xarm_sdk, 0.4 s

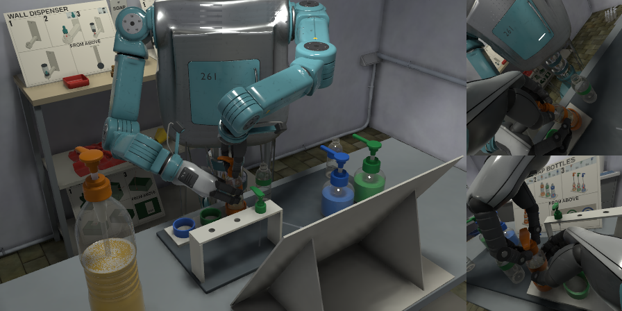R 471 -1 83, -40 72 -57, 89 46 -5, 32, tips 14 22 125, 24 69 125, 7 69 126. L 466 6 134, -1 0 -100, 97 23 -1, 14, tips 14 -31 123, 24 -59 125, 6 -61 125. Base. Camera 1445 -40 707, -88 4 -48, 6 100 -2
right.set_servo_cartesian([471.5, -0.9, 83.4, -175.1, -55.2, 113.5])
right.set_gripper_position(282)
right.move_thumb(13.6, 22.3, 124.6)
right.move_index(23.8, 69.4, 125.3)
right.move_middle(6.7, 68.8, 125.5)
left.set_servo_cartesian([465.8, 5.6, 134.3, -179.7, -0.1, 103.5])
left.set_gripper_position(121)
left.move_thumb(13.5, -31.4, 123.4)
left.move_index(23.6, -58.9, 124.7)
left.move_middle(5.5, -61.4, 125.0)
base.move(0.0, 0.0, 0.0)

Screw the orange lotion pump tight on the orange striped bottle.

right.set_servo_cartesian([471.0, 0.2, 83.2, -175.0, -55.2, 113.4])
right.set_gripper_position(348)
right.move_thumb(13.8, 17.9, 124.5)
right.move_index(23.7, 75.5, 125.3)
right.move_middle(6.7, 75.0, 125.6)
left.set_servo_cartesian([466.0, 5.7, 134.5, -180.2, 0.0, 133.0])
left.set_gripper_position(5)
left.move_thumb(14.6, -53.6, 115.2)
left.move_index(21.6, -49.1, 121.2)
left.move_middle(5.6, -47.8, 118.6)
